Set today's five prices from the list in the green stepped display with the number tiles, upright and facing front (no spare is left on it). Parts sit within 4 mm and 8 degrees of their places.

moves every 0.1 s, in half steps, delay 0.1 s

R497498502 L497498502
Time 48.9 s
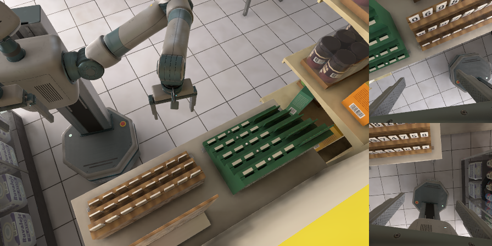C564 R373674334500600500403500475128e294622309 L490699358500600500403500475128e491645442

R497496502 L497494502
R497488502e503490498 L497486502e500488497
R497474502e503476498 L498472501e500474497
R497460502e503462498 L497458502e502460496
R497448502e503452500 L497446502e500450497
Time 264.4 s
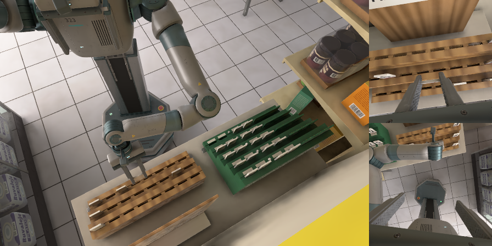C564 R434628372500600501401500486128e352575356 L459745308520590461412499452043e523691366

L621512584e617496588
L621512584e612490595
L620512586e609486604
L618510584e606480609
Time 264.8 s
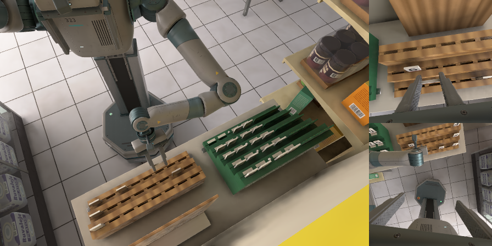C564 R434628372500600501401500486128e352575356 L480747322521590462412500452043e543690382

L618510584e601474616
L620510583e595466622
L620510583e589460630
L618510584e582450634
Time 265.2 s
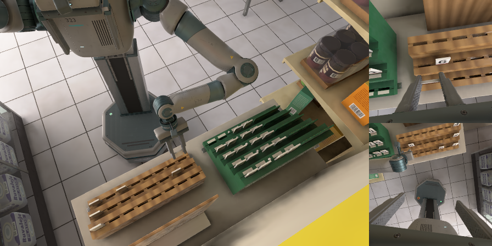C564 R434628372500600501401500486128e352575356 L500749336521590462412500452043e560685403

L617510583
L617510583
L617508583
L617508583
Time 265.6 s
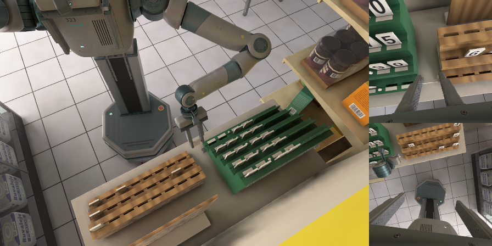C564 R434628372500600501401500486128e352575355 L520751350521590462412500452043e572675427

L620510583
L618512579
L613522564
L603532544
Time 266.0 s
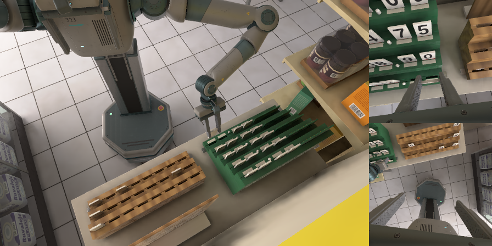C564 R434628372500600501401500486128e352575355 L540754362521590462412500452043e577662449

L577544519
L550548498
L524544491
L510536493
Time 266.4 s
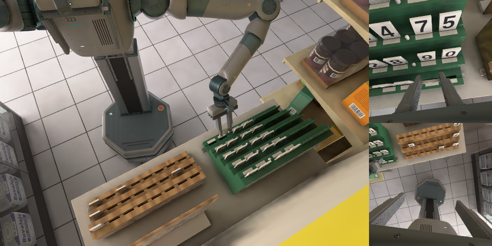C564 R434628372500600501401500486128e352575355 L551762364520590462412500452043e577660452

L504524499
L500516500
hold
hold
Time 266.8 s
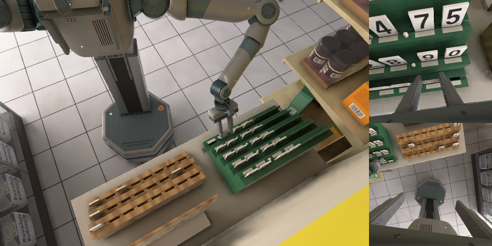C564 R434628372500600500401500486128e352575355 L552766363521590462412500452043e576662451

hold
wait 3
L496496501
hold
hold
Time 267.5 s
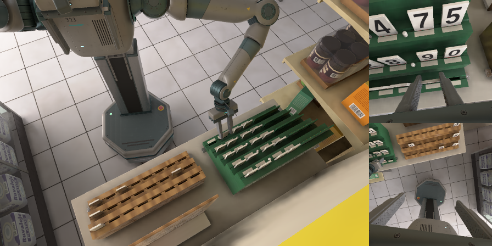C564 R434628372500600501401500486128e352575355 L552766363521590462412500452043e576662451

hold
L497502500
L499508499
L499514499
L500516500
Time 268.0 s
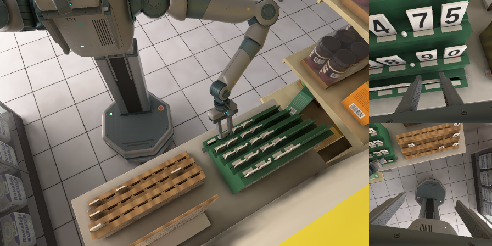C564 R434628372500600500401500486128e352575355 L552767363521590462412500452043e576663450

L499518501
L497518503
L497516503
L497514503
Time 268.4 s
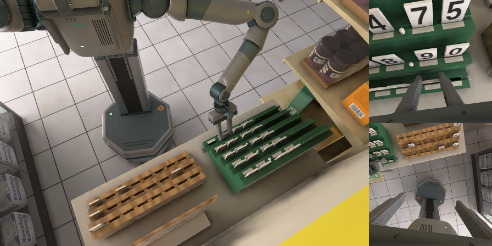C564 R434628372500600501401500486128e352575355 L552770363521590462412500452043e576665449

L499508501
hold
hold
hold
hold
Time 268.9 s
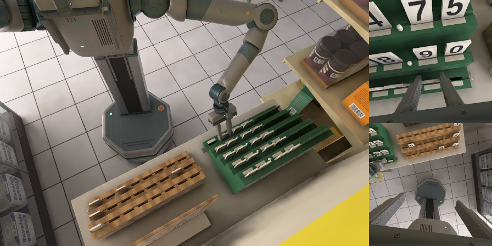C564 R434628372500600500401500486128e352575355 L552772363521590462412500452043e576665449

L499500501
hold
hold
L499500501500500500510
L499500501500500500508
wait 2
L497492503
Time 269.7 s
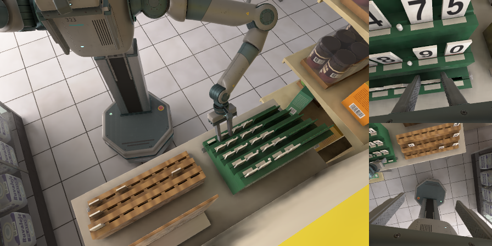C564 R434628372500600501401500486128e352575355 L552772363521590462412500452051e576666449

L495480507
L491460511
L485438516
L467428511
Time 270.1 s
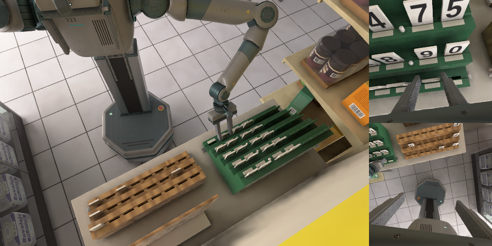C564 R434628372500600501401500486128e352575355 L551767364521590462412500452051e576663451

L443434500
L416452482
L394472462e492550423
L382486445
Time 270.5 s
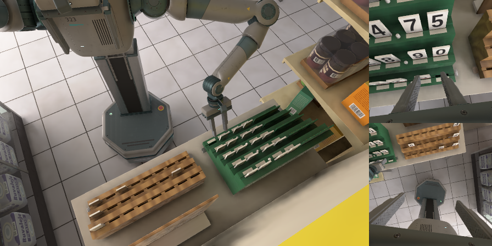C564 R434628372500600500401500486128e352575355 L539758362521590462412500452051e576665447

L377494437
L375496435
L374498437
L374498437e442576369
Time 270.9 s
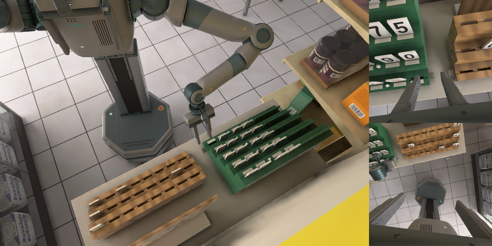C564 R434628371500600501401500486128e352575355 L519758351521590462412500452051e571678426

L374498437e433570368
L374498434e423562369
L375498435e415560375
L374498434e409554380
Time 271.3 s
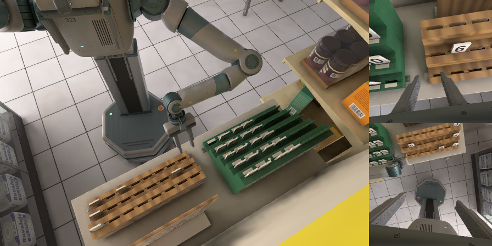C564 R434628372500600500401500486128e352575355 L498758340521590462412500452051e559690404

L375498435e403548385
L374498437e397540391
L374496437e393536398
L374496437e389528403
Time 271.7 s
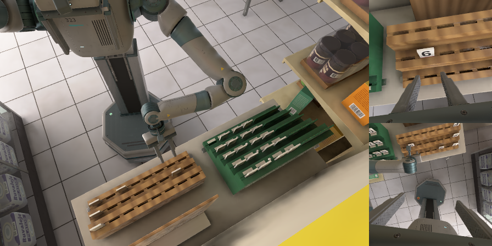C564 R434628372500600500401500486128e352575355 L477758329521590462412500452051e542697386

L374498437e385524410
L375498435e383518417
L375498435e380514423
L375498435e378510430
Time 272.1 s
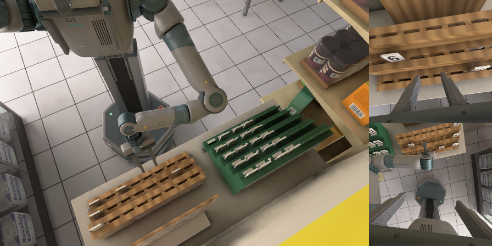C564 R434628372500600500401500486128e352575356 L457758317521590463412500452051e522701371

L375498435e377504437
L381502435e381502447
L395508439e390500457
L419516447e413502471
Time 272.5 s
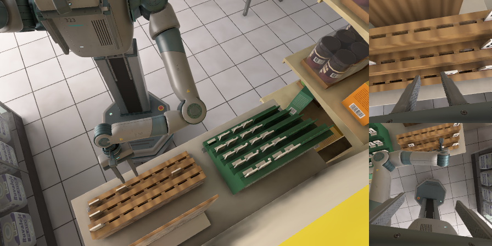C564 R434628372500600500401500486128e352575356 L437759306521590463412501452051e502701361

L447520460e440502482
L471518472
hold
hold
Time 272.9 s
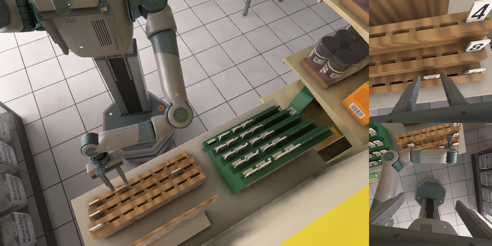C564 R433628372500600501401500486128e352575356 L430762300521590462412501452051e494701359

hold
hold
hold
L503516497
L505532493
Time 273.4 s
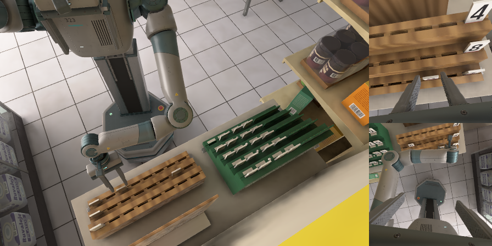C564 R434628372500600500401500486128e352575356 L430762300521590462412500452051e494702359

L507546490
L507546490
L505536493
L502522496
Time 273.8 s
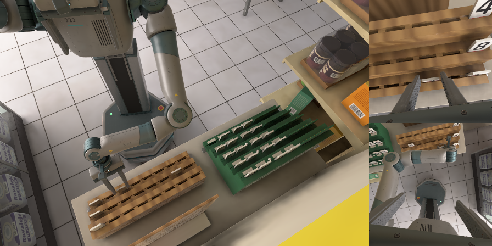C564 R434628372500600501401500486128e352575356 L431770298521590462412500452051e493705361

hold
hold
hold
L500498503500500500484
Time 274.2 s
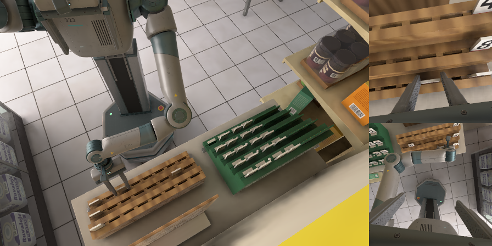C564 R434628372500600501401500486128e352575356 L431772298521590462412500452051e493705361

hold
hold
hold
L501496501499500501490
L501490501
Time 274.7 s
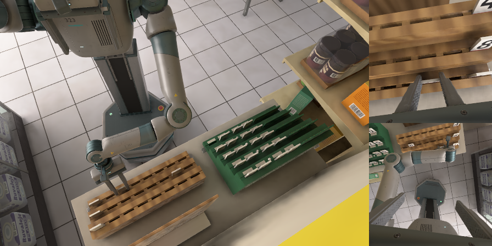C564 R434628372500600501401500486128e352575356 L431772298521590462412500452043e493705361

L501482501
L499470501
L498460504e501478486
L498442513
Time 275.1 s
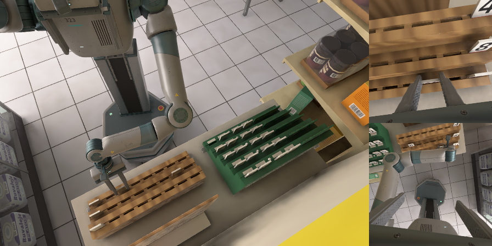C564 R434628372500600501401500486128e352575356 L431768298520590462412499452043e494704360

L500428524
L514426544
L534436561
L568456571
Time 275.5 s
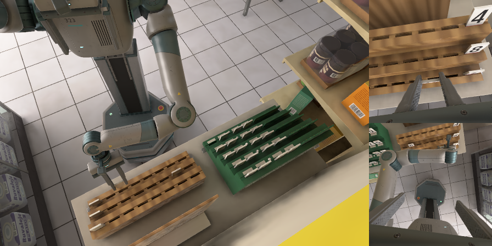C564 R433628372500600501401500486128e352575356 L433757304520590461412499452043e499700360

L597476574e599494537
L616490573e614494550
L622496570e619492559
L624500570e619490567
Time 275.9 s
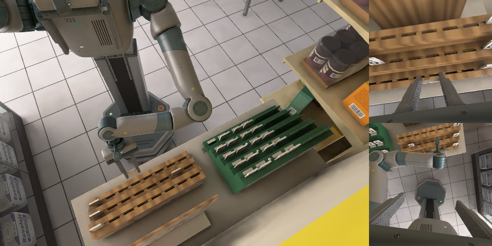C564 R434628372500600501401500486128e352575356 L450754315520590461412499452043e517700367

L623500569
L623500569
L622498567
L622498570e608472594
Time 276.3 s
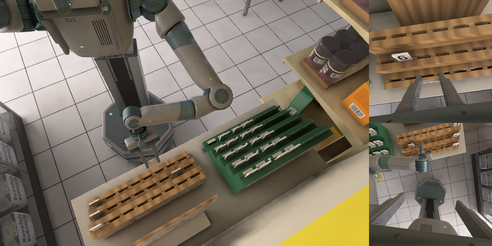C564 R434628372500600501401500486128e352575356 L471754327520590461412499452043e537698381

L620498569e605464599
L620498569e603456606
L620498569e596454613
L620498569e590446618
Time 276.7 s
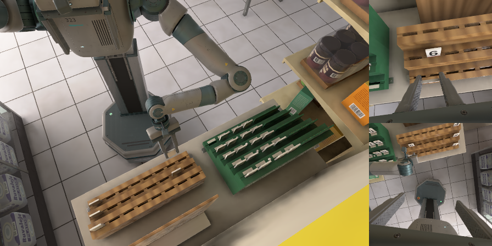C564 R434628372500600501401500486128e352575355 L492754338520590461412499452043e555691399

L622498567
L620498569
L620498569
L622498567
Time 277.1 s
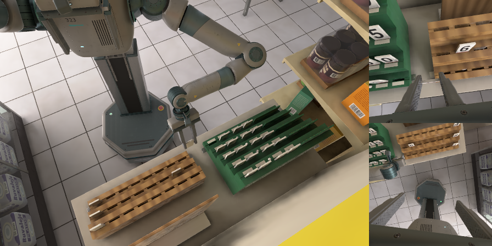C564 R434628372500600501401500486128e352575355 L512754349520590462412499452043e569681421

L620504563
L611514544500500497500
L597528525
L569540504
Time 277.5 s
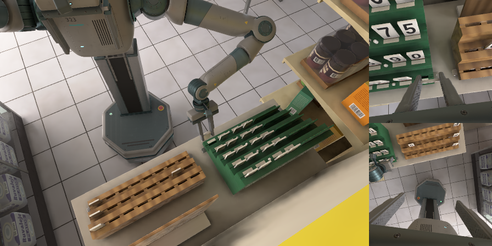C564 R434628372500600500401500486128e352575355 L532757357521590462412500452043e575670440

L544544492
L522540491
L510532493
L503522497
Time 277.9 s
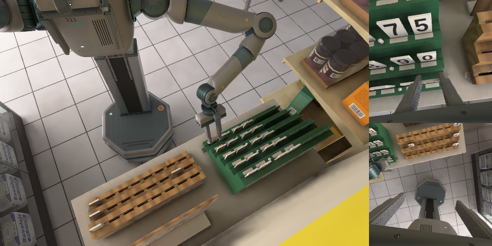C564 R434628371500600501401500486128e352575355 L538764356521590462412500452043e575670441

L500514500
hold
hold
hold
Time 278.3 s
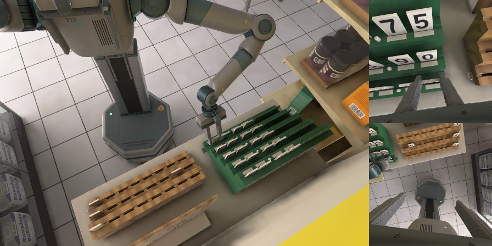C564 R434628372500600500401500486128e352575355 L538766356521590462412500452043e575671441

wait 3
L496496501
hold
hold
L499496501
hold
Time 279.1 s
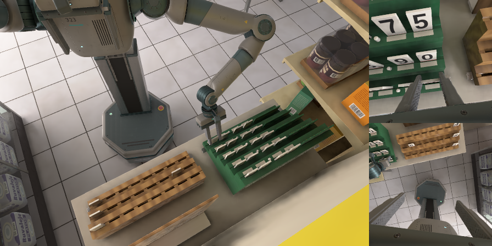C564 R434628372500600501401500486128e352575355 L538766356521590462412500452043e575672440

hold
L497504503
L497510503
L497514503e499504493
L499514501e498502489
L499516501
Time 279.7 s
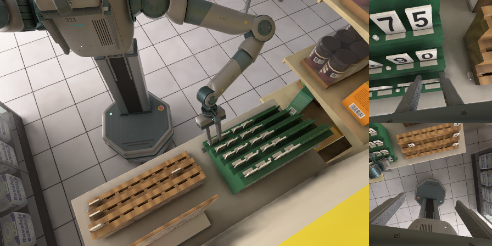C564 R434628372500600500401500486128e352575355 L538768356521590462412500452043e574672440

L497518503
L497518503
L499514501
L499508501
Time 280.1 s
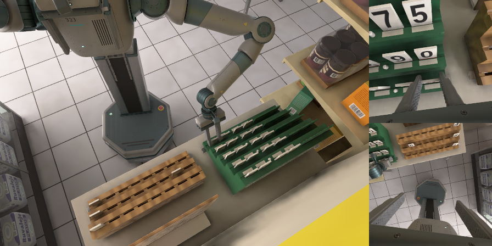C564 R434628372500600500401500486128e352575355 L538771356521590462412500452043e574673439

hold
L497500503
hold
hold
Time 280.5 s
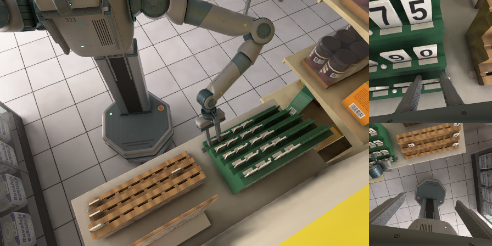C564 R434628372500600501401500486128e352575355 L538772356521590462412500452043e574673439

L499498501500500500510
L499498501500500500508
hold
hold
L497496503
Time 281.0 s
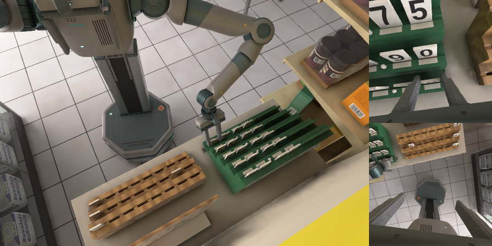C564 R434628372500600501401500486128e352575355 L538772356521590462412500452051e574673439

L496486504
L495470507
L501444510
L511418515
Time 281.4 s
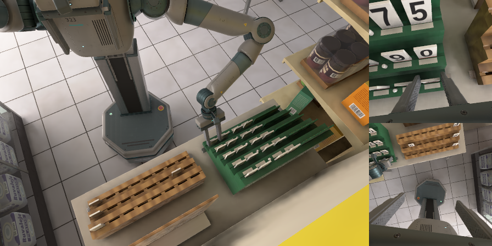C564 R434628372500600501401500486128e352575355 L538769356521590462412500452051e574672440

L528394518
L543378520
L557372524
L566372524
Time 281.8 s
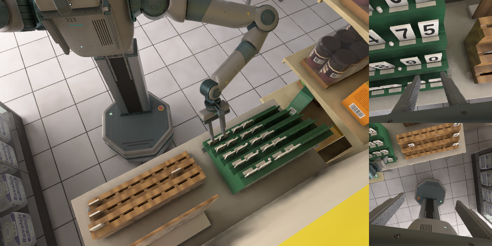C564 R434628372500600501401500486128e352575355 L544750359521590462412500452051e577660450

L574376524
L578378523
L581380523
L583380522
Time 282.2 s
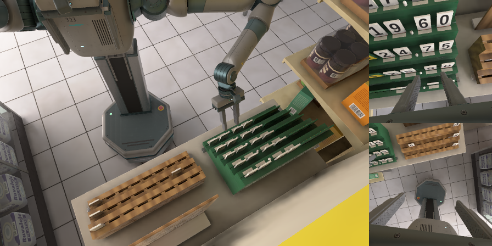C564 R434628372500600501401500486128e352575355 L556732363521590462412500452051e576647464

L585382522e486462567
L585384522e485470557
L581392520
L573404520
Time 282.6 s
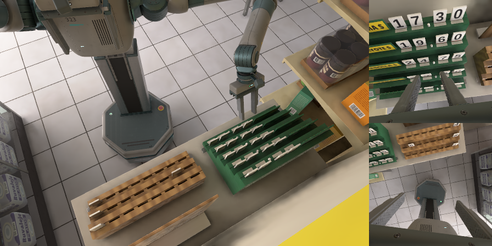C564 R434628372500600501401500486128e352575355 L570712366521590462412500452051e574640475

L557426515
L541446512
L521470505
L508484503
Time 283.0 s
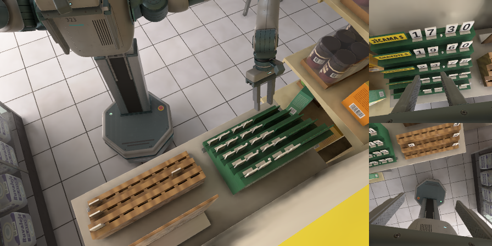C564 R434628372500600500401500486128e352575355 L580700368521590462412500452051e572638479

hold
hold
hold
hold
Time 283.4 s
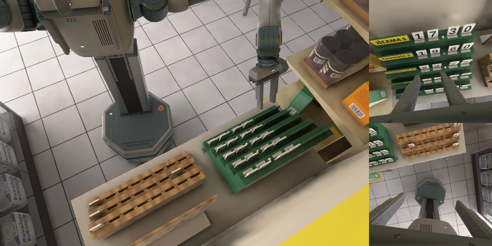C564 R434628372500600501401500486128e352575355 L581699368521590462412500452051e572638479

hold
hold
hold
hold
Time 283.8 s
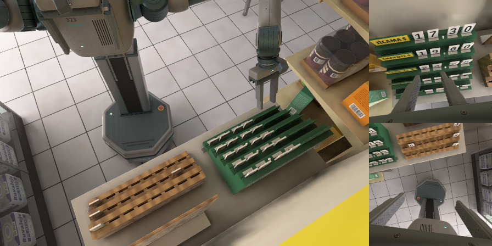C564 R434628372500600500401500486128e352575355 L581699368521590462412500452051e572638479

hold
hold
hold
hold
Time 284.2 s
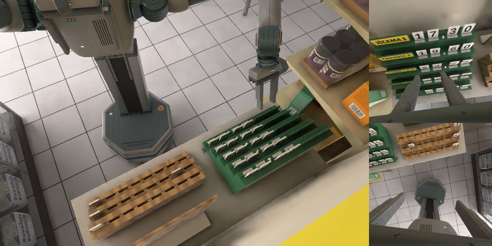C564 R434628372500600500401500486128e352575355 L581700368521590462412500452051e572638479

done
